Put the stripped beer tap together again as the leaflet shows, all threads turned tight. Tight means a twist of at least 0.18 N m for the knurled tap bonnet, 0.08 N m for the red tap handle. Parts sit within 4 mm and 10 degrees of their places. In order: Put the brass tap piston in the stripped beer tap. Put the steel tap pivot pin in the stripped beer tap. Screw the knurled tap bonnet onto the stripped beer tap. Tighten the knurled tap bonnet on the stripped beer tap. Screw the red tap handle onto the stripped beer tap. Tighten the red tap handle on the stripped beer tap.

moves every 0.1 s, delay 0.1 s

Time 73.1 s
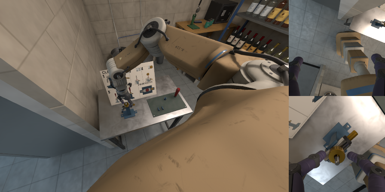C554 R467641336500600500591500459040t500471646i500527647e509536338 L398528264500600500576500564126t500575646i500426647e424467212 E460554

R501498499500446500500
R501499499500447500500e497501499
R501499499500446500500e500503499
R501499499500447501500e500503501
R501498499500447501500e499500500
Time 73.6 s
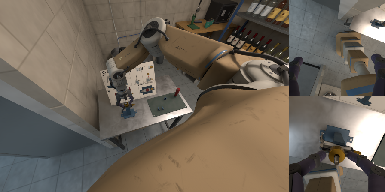C554 R467641336500600500583500556040t500471646i500527647e509536338 L398528264500600500577500564126t500575646i500426647e424468212 E460554

R501498499500446500500e500502499
R501498499500450500500
R501499499500469500500
hold
hold
